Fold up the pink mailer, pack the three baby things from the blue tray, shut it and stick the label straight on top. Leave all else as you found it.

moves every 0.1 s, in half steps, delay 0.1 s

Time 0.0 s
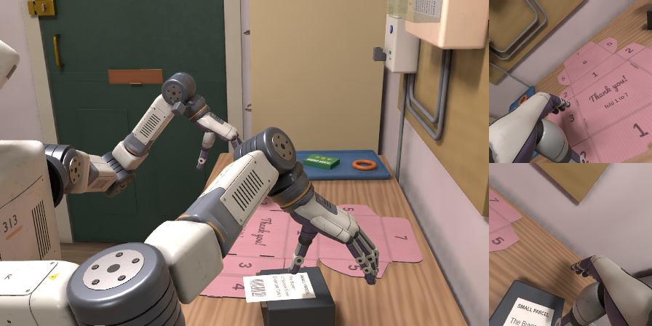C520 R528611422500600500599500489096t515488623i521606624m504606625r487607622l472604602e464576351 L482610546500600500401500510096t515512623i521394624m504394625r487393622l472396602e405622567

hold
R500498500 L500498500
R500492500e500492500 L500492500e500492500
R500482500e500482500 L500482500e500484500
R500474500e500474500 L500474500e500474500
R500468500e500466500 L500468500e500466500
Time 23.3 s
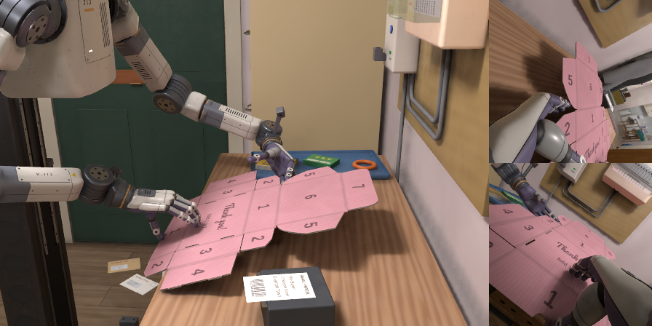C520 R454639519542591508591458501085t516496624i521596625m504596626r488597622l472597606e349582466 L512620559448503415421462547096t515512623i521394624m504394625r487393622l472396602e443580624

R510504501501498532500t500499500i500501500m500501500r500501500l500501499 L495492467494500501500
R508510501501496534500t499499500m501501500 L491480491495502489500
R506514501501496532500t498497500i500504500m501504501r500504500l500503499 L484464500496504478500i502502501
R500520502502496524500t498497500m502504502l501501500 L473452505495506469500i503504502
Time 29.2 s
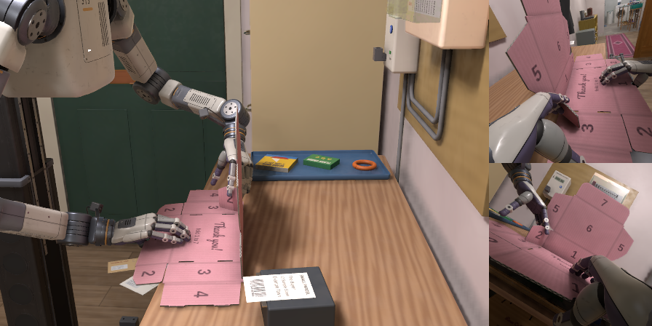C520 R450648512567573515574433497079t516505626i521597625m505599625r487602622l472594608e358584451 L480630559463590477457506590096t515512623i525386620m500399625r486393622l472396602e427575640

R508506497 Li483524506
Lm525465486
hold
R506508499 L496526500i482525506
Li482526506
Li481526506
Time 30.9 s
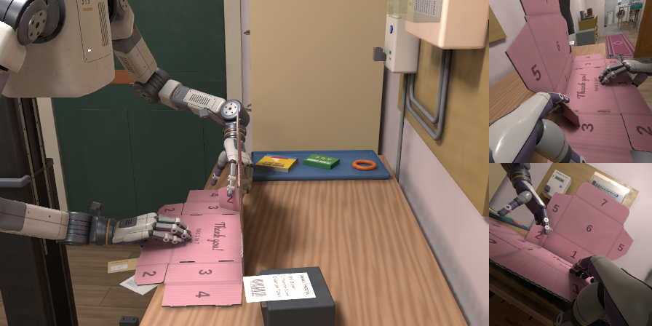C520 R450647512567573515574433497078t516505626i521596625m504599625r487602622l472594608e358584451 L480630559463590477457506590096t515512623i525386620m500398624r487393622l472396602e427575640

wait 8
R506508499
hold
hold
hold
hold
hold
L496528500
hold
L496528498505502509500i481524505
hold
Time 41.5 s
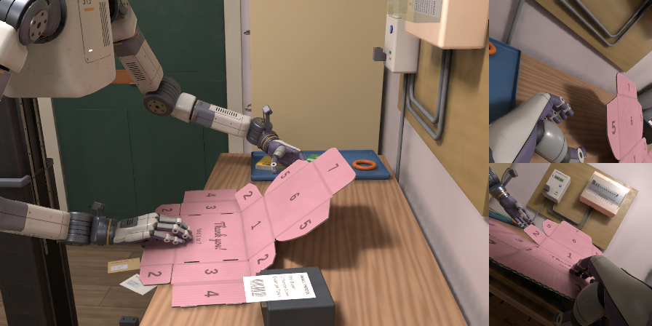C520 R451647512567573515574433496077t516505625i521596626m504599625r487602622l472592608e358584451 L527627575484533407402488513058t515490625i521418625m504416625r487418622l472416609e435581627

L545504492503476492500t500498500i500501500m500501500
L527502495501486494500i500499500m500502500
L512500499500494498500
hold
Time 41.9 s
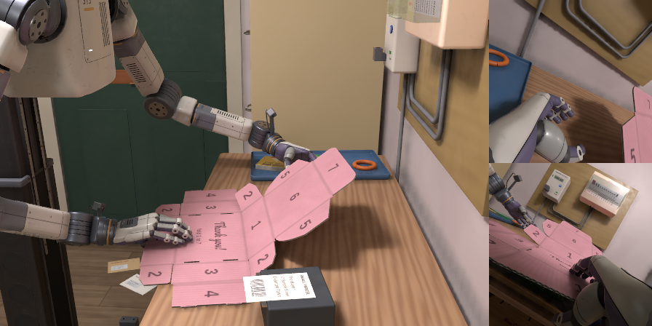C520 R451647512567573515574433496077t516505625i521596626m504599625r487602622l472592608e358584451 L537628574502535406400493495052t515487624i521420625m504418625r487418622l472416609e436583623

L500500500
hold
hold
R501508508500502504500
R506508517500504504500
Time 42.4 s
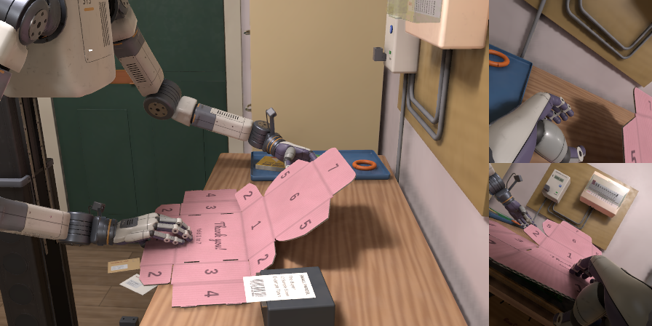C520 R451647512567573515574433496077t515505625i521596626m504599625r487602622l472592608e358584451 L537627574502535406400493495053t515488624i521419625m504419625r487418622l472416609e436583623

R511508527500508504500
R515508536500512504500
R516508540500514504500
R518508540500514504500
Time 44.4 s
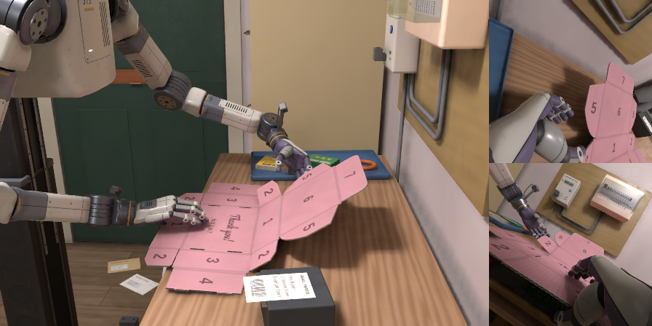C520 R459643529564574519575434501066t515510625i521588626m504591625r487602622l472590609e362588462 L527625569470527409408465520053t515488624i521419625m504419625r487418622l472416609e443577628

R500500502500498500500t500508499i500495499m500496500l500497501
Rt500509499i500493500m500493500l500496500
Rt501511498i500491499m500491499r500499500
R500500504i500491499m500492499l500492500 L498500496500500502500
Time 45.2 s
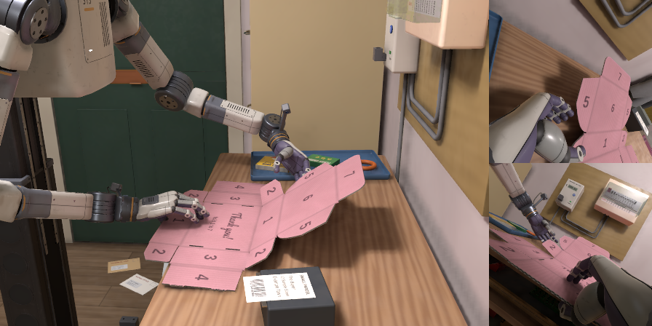C520 R460643535565574520575434503039t516524623i520575625m504580625r487601622l472576609e363589464 L526625564465523409411461524053t515488624i521419625m504419625r487418622l472416609e444577626

R500516544t500497501i501501500 L490496415487502509500
R492524521t500497501i501502500m500497500 L492496435491502507500
R487526505t500497500i500501500r500501500 L493496463494502501500
R488526503m500495500 L489492485496500498500
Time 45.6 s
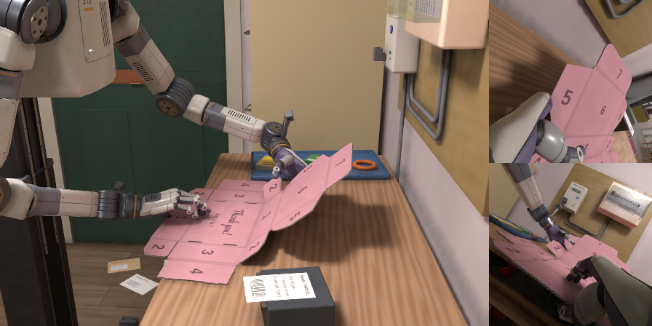C520 R460645542566572520574432503046t516521624i521578625m503584625r487602622l472574610e366591471 L524623549463514408414459529054t515488624i521419625m504419625r487418622l472416609e445581619

L478484500495500493500
Rt500498500r500501500 L463474505493500489500
Rl500501500 L451474505494500483500
Rt500492500i501502500m501496500r500482500l499512500 L443480505496500480500e436508536
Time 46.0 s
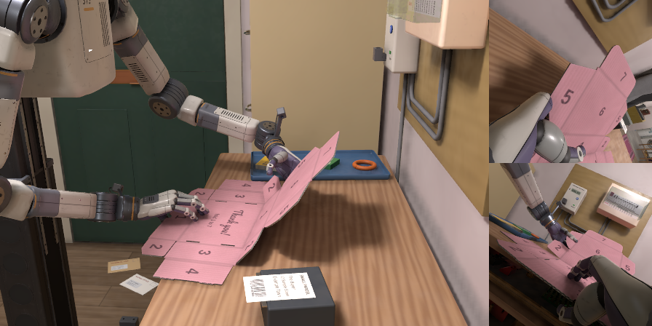C520 R459645542567572520573432503052t515518624i521582626m503587625r487603622l472575609e367591470 L519619548464513408411465530054t515488624i521419625m504419625r487418622l472416609e440582621

Rm501495500r500481500l499513499 L437492504496498478500i501500500
Rm502493500l501508499 L449498503498498482500
Rm501490500r500495499l501501500 L474502502
Rm501489500r500494499
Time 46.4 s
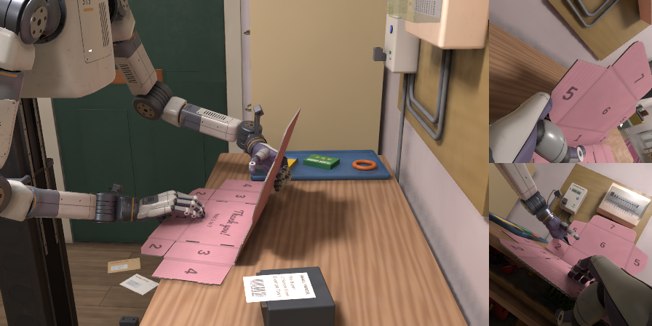C520 R458646542566572520573432503061t515511624i521585625m503590625r487588622l472587609e367591470 L509618549467516407407477529054t515488624i522418625m504419625r487418622l472416609e428584626

Ri500498499m501488500r500494499
R502502500500500500500m501487500r500493499 L502502500500500500500i499501500
Ri500498500m501487500
R500504500m501487499r500495500
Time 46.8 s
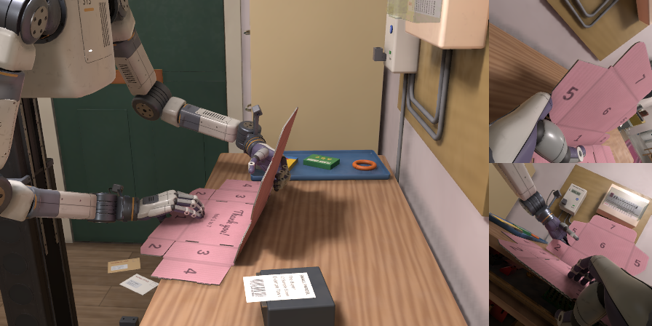C520 R459645542567571520572431503059t515511624i521584625m504586625r487584621l472586609e367591470 L509618549467516407407478529054t515488624i521418625m504419625r487418622l472416609e427584626

hold
Rm501489499
R496512500501498506500i500501500m501489499 L496500502
R494522499501498510500r501498501 L490502501500500496500
R494528499501496512500m501488499r501499501 L478508502501498490500t500499500i500501500r500501500
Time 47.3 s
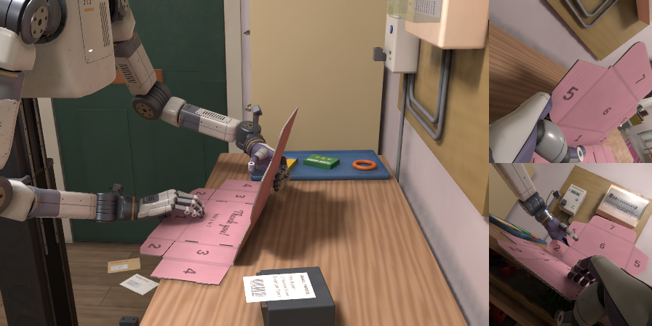C520 R459645542567571520572431503059t515510624i521583625m504585626r487583621l472586609e367591470 L508618549467516407407478529054t515488624i521419625m504419625r487418622l472416609e427584626

L461518504500496484500
Ri500499500m500484498r500496500 L453528506498498480500t500497500i500502500m500501500r500506500l500506500
R500524502501498510500m500483498r500495500 L455538504498500480500t500499500i500501500r500501500l500501500
Rm500482497r500494500 L468538503498506482500t500497500i500501500l500501500
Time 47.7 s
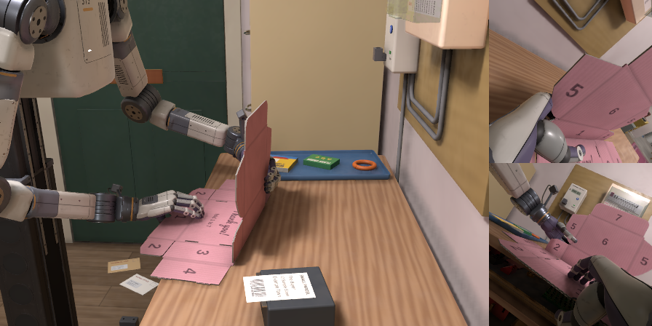C520 R458646542566572521573432503061t515510624i521584625m504588626r488586622l472586610e367591470 L501621550471520406404490527051t515486624i521420625m504419625r488420622l473419609e419586626

Rm500481497r500494500 L480532502501518488500t500501500l499499500
Ri500498500m500480497r500493500 L488532503503530494500t500501500m500502500r500502500
Rm500479497 L494526501502536498500t500501500i500503500r500504500l498501501
Rr500493500 L498518500504538498500t500497500i499503500m500502500r499501500l499502501
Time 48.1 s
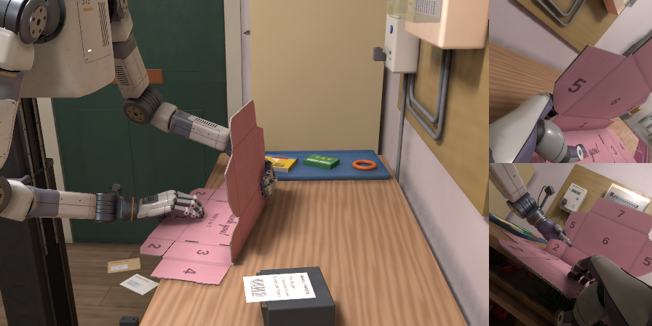C520 R458645542567572520573432503061t515510624i521584625m504588625r488585621l472586609e367591470 L499625551461526411408500540055t515486624i522416625m504415626r488415622l473416609e420587623

Rm501478497 L498512500506540499500t500489499i499507500m500504499r499501500
Ri500498501r500493500 L498510500506542497500t501480497i499513499m500507499r500502500
Rm501477497 L498510498509542495500t502471492i499520498m499511498r500504500
Rr500493500 L500508496511542495500t501483495i499517498m499509499
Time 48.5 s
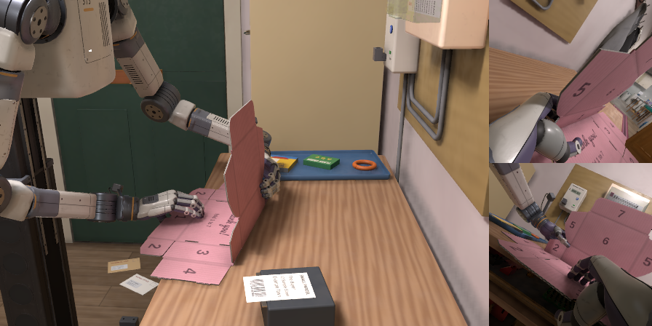C520 R458645542567572520573432503060t515510624i521583626m504587625r488585621l472586610e367591470 L500626552442530425421502562039t516471623i522416625m505416625r488417622l473418610e435585621

Rm500476496r500493500 L498508496511542493500t499518503i499506500m499506500r500505500l500503500
Rm500476496 L500510498511542491500t498524506i499504501m500504501r500505500
L500508496511542491500i499505501m500504501l500503500
Ri500500499m501475496 L499508494511540493500t500505501i499507501m500506501
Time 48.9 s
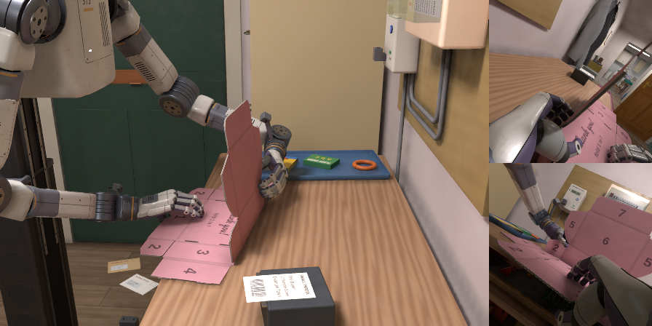C520 R458645542567572520573431503059t515510624i521582626m504586625r487584621l472586610e367591470 L501626552428538441437502578041t515476624i521419625m504421625r488422622l473420610e449580616

Rr500493501 L497508494511538493500t500501500i500508500m500506500
L494510495509530495500i500508500m500506500
Rm500474495 L490510499506518499500i500508500
Ri500501500 L488510501504510500500i500509500
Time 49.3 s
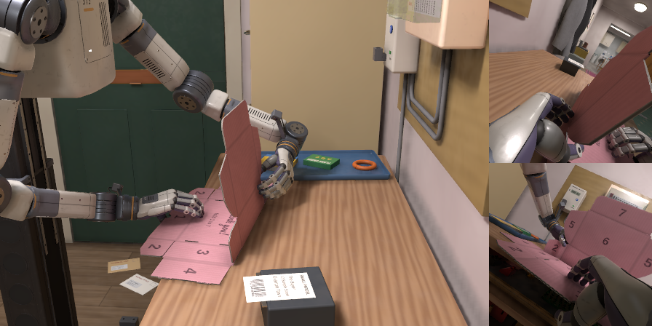C520 R458645542567571520572431503059t515510624i521583625m504586625r488584622l472586610e367591470 L503625552420545461457502590044t515482624i521422626m504424626r488424622l473422610e461575609

Rm500474495 Li500509499m500504499
Rr500494500
Rm501473494 Li500510499
hold
Lt499499500i500510499
R496528500m500472494 L490508503i500511499m500503499
L496504502
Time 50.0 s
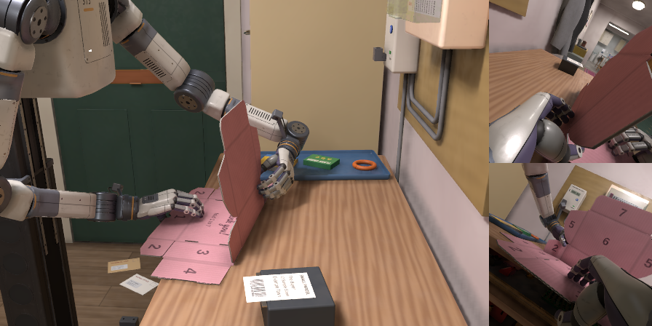C520 R459645542567571520572431503059t515510624i521583625m504585625r488583622l472586610e367591470 L503625552419545462458501591043t516482624i521422626m504425626r488424622l473422610e461574608

R496526498t499500501r500495500 L500500500t498498500i500511498
R495524491501496512500m501472494 L504496498i500511498m500501499
R494522479501492512500 L501494492502500500500i500511498m500498500
R493522465501490510500r500497499 L495496485502496500500m500497501
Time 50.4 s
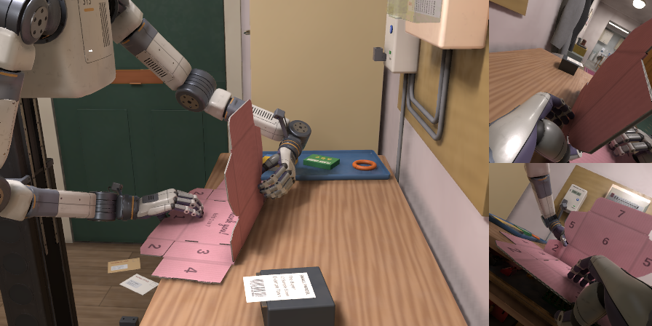C520 R458645542566572521573432504059t515509625i521583625m505583626r488582622l472586610e367591470 L504625552419545463459500591040t515482625i520426625m504428624r488424622l473422610e463574607

R493522451501488510500r499498499 L490498479500492500500
R493524445501488510500 L490498475500490500500i501505499
R495524443501488510500t498502499m499474493r499500500 L488500475500490500500t501498500e474514518
R495524447501486508500t497503499 L488500475500490500500t502498500i501503500e476512518
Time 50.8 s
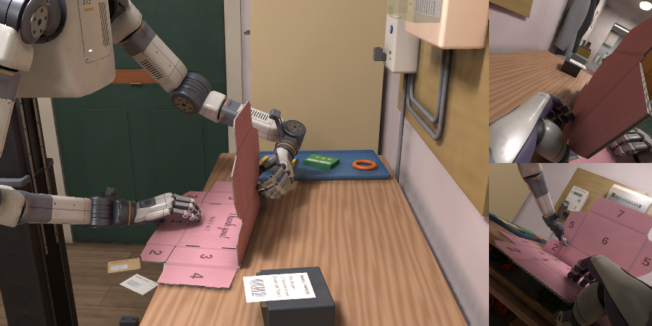C520 R457645535564572526573432509060t516509625i521583625m505583626r487581621l472586610e366590461 L503624547422546458453500588040t513482624i521429625m504425626r488424622l473422610e458576609

R496524453499488508500r500501500 L490500479500490502500i501502500
R497524464499492510500 L494500483t502498500i501501500
R498524476m499475494r501502501 L497498492t502498500i500501500
Li501500500
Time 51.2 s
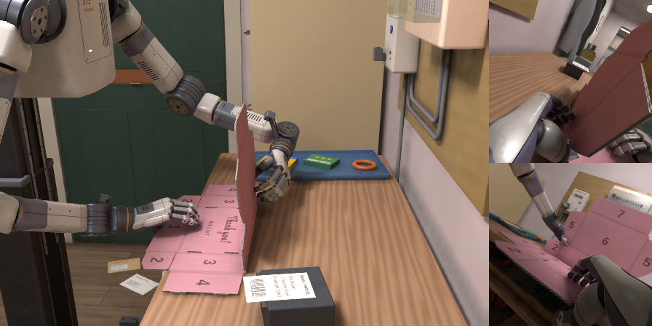C520 R456644529563572529572432513058t515511624i521583625m505583625r487582621l472586610e368588451 L501624544424545453448500585040t514482624i521429625m504425626r488424622l473422610e454579612

Rm499475494r500501500 L500500498i500499500
R499524490 Lt502499500
Rm499476494 Li500499500
Rt498501500 L502500502502500498500t503503500i500495501m500496500r500497500l500497500
L503498512505500494500t503504500
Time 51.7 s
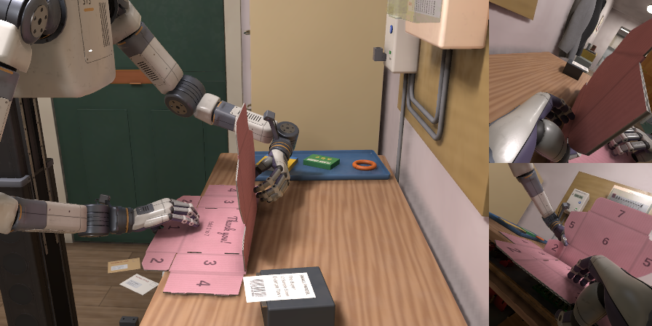C520 R456644528562572530572432513058t515511624i521583625m504583625r487583621l472586610e368588450 L501624544424545453448500585039t514481624i521427625m504425626r488424622l473422610e454579612

L503498526507500489500t502508500i500491500m500494500r500494500l500494500
L502500538509500485500t499506500i501493500
Rm499476494 L502502542514496479500t498507500i501493499m500494500r500494500l500496500
L497504534518492476500l500497500
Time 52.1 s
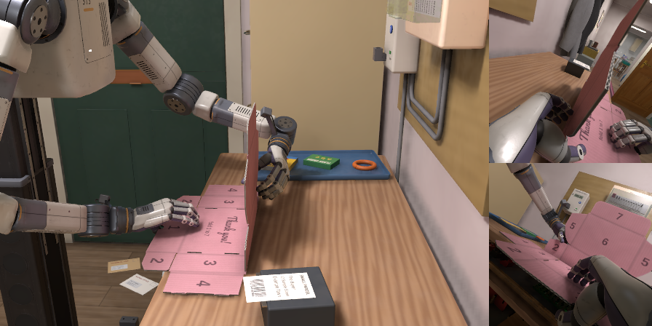C520 R456645528562572530572432513058t515511624i521583625m504583625r487583621l472586610e368588450 L501624549427552455448500585056t517487624i521414626m504419626r488418622l473415610e452578616

L494504524519490474500t499505500i500497499m500495500r500495500
Rt498500500m500477494 L491504515519488472500i499501500l500497499
Rt499500501 L493508509519492470500l500497499
L494512503521498468500t500501500i499504501m500499500r500499500
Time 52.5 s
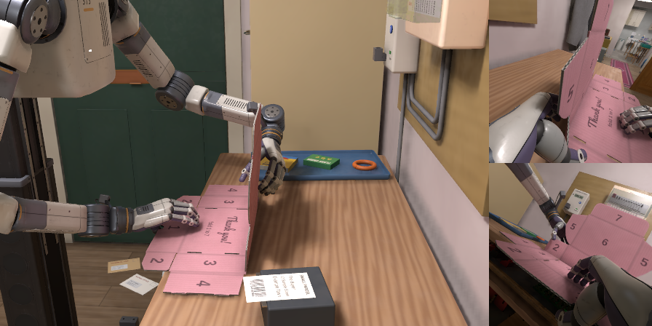C520 R456645529562572530572432514058t514511624i521583625m504583625r487583621l472586610e368588450 L500625554442570459442499582068t515493625i522407624m504413626r488412622l473412609e444577627

L498516498521506470500t500497500i500505501m500501500r500505500l500504500
Rm499476495 L502514496516516475500t500492500i500508501m500503500
L507512495512526481500
L511508493509532487500t500492500i500508501m500503500r500502500l500502500
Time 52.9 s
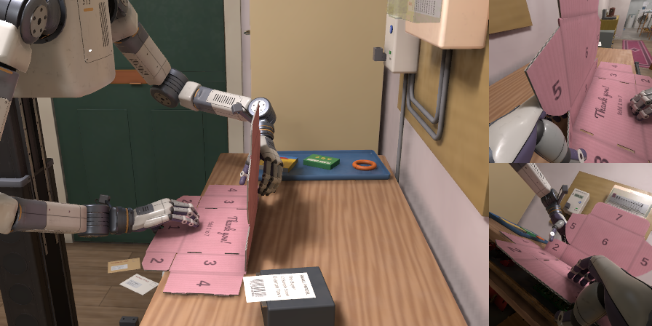C520 R456645528562572530572432513059t515509625i521583625m504584625r487583621l472586610e368588450 L500628555457585471445501583064t515491625i521408625m504414626r488416622l473414609e441576632

Rt499502499 L513506493507538493500t500504500i500506500m500500499r500498500l500498500
L513504493505540494500t500505500i501506500l500498500
L513504491503540494500i501507500m501500500r500499500
Rt499501500 L513504491502540496500t500503499i501507500m500501500
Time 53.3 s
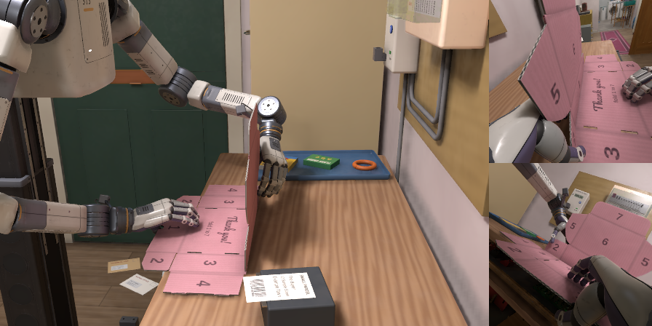C520 R456645528562572530572432513059t515510625i521583625m504584625r487583621l472586610e368588450 L502628555458589483463500593059t515488625i520412625m504416625r488416622l473414609e449574627

L511504489502540496500t500498500i501503501r500504500l500505500
L511502489502542496500t500490499i501506500m500502500
L511502487504542498500t500483499i501509500m500504500r500500499l499500500
L511504489504542500500t500484499i501509500m500505500r500498500
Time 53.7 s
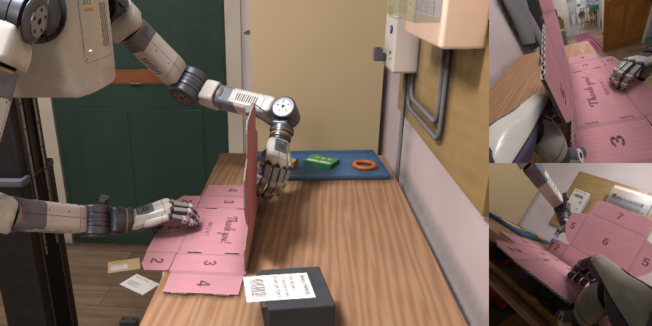C520 R456645528562572530572432514058t515511624i521583625m504583625r487583621l472586610e368588450 L505629554459591494489501599060t515490624i520414625m504416625r488417622l473416609e458573619

L511502489502540500500t500492499m500505500r500502500l500500501
L509502491500538500500t500498500i501507500m500504500r500509500l500509500
Rm499476496 L507502493500532500500m500504500r500510500l500510500
Rt499500500 L505502494502520500500t499501501r500507500l500508499
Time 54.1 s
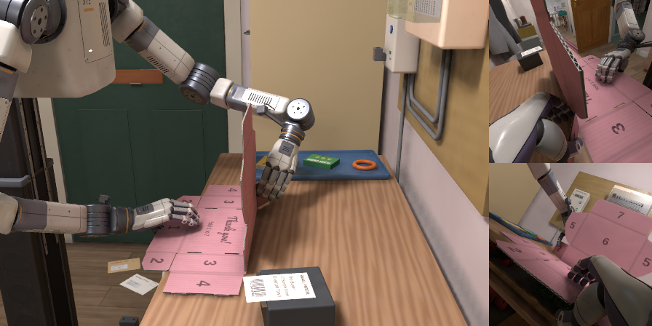C520 R456645528562572530572432514058t515511624i521583625m504583625r487583621l472586610e368588450 L507629553460591507517500599039t516476623i520420625m504422625r488419622l472416610e466569610

L502502498502510500500t499502500r500504500
Lm500501500r500503500l500502500
Lt499501500l500502500
Rm500476495
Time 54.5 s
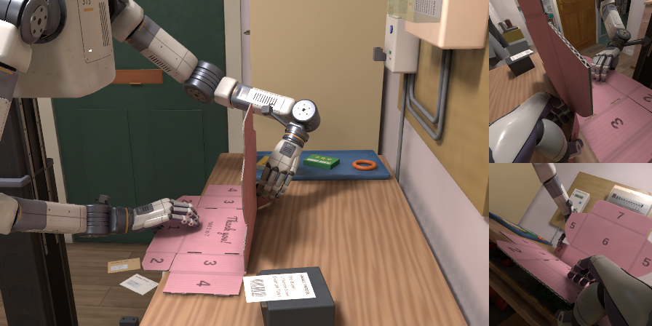C520 R456645528562572530572432514058t515511624i521583625m504584625r487583621l472586610e368588450 L508629552462592512529500596039t516478624i520423625m504425625r488429622l473427609e469568606

Lt499501500
L500502500500500502500t499501500i501502500
L500502500500494502500t499507501i501496501m500493501r500493502l499493501
L498502502500488502500t499521502i501485502m500480502r500483502l499480499
Rt499500500 L494502503500478502500t500528500i501474500m500472501r500470500l500473495
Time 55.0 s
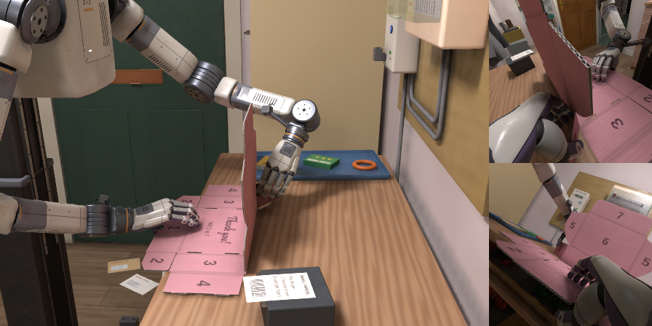C520 R456645528562572530572432514058t515510624i521583625m504584625r487583621l472586610e368588450 L508629552461591511527500596042t516481624i520423626m504424625r488428622l472426609e469568607

L490502503500470502500t500524497i501476498m500477499r500480499l500480494
L490502503500466504500t500518495i503481496r500484498l501490495
L489500505500464504500t499508498i503486495r500491499l500495497e466510545
L489500505500462504500t499502500i504489496
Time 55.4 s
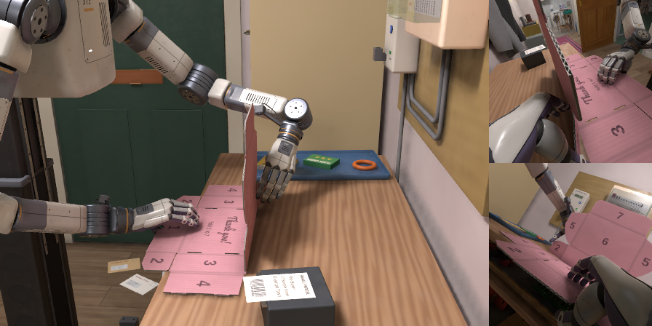C520 R456645528562572530572432513058t515510624i521583625m504583625r487583621l472586610e368588450 L506629553459591504509500600096t516511623i519398625m504395626r487400623l472400605e463571613

L487498505499462506500t500498501
L487498507499462506500
L487498507497460506500
L489498509497460508500i501500500
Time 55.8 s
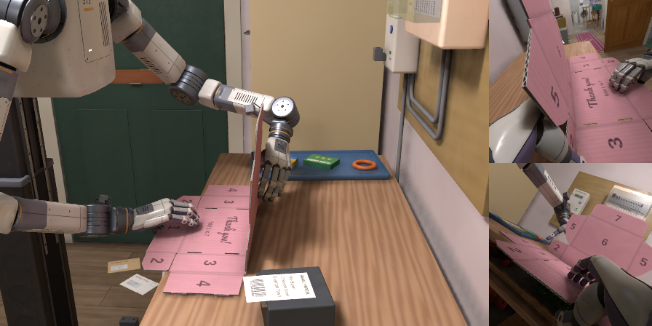C520 R456645528562572530572432513058t515510624i521583625m504583625r487583621l472586610e368588450 L504628554456590493483500599096t515513623i522388622m504394625r487394622l472398604e455573622

L489498509495464512500t500499500i499505502
L489496505493468513500i498506502
L488496503493470515500i499506502
L487496505492472517500t500501500i500505502
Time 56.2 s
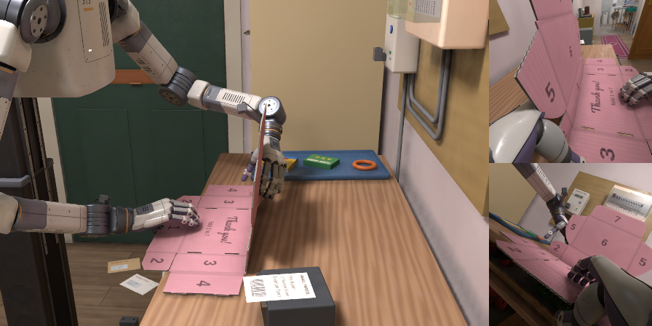C520 R456645528562572530572432513058t515510624i521583625m504583625r487583621l472586610e368588450 L501628556454587481461500592096t515512623i522389622m504394625r487394622l472398604e447575629

L489496505490474517500
L490496503489480515500
L490496501489484511500i500504501
Rm499477495 L488498499489488509500
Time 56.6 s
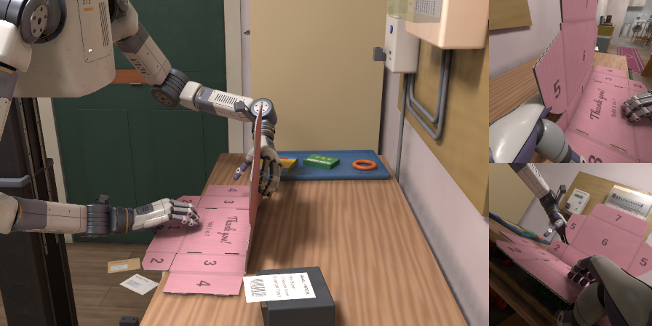C520 R456645528562572530572432513058t515510624i521583625m504583625r487583621l472586610e368588450 L498626556450580466444500583096t515513623i521393624m504394625r487394622l472398604e440576632

Rm499477496 L488498499487490509500i501504501
L488496499487492509500
L490496499487492507500
L488498497487492507500i502503501
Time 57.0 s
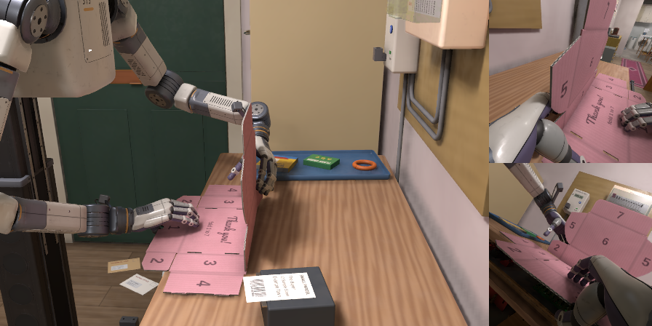C520 R456645528562572530572432514059t515510624i521583625m504583625r487583621l472586610e368588450 L496625556448572454436503577096t515513623i520394624m504394625r487394622l472398603e436577633

L490498497489492507500i502504501
L492498497491496505500i503506502
Li502507502
L498502498498500500500i502509503
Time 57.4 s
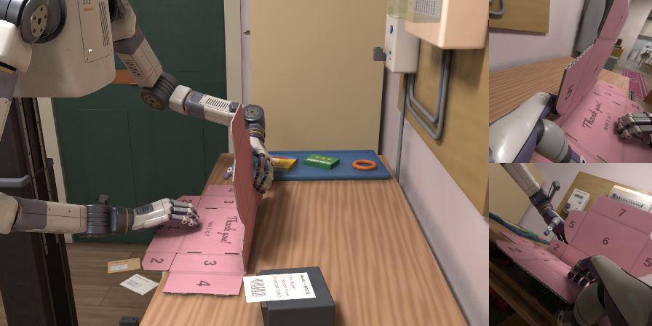C520 R456645528562572530572432514059t515510624i521583625m504584625r487583621l472586610e368588450 L494624555448567447432506573096t515513623i520395624m504394625r487394622l472398603e432578633

Li502508502
L500500498i501508502
hold
Li501506502
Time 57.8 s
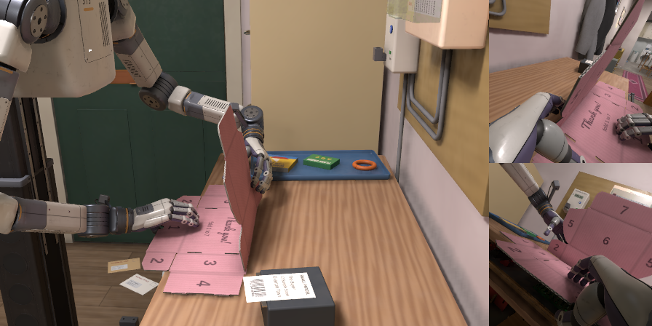C520 R456645528562572530572432514059t515510624i521583625m504584625r487583621l472586610e368588450 L493624555448566445432507573096t515513623i522401626m504394625r487394622l472398603e432578633

Li501506501
L498502500
L490502501i500504500
Rt498501500 L480504504498502496500i500504501
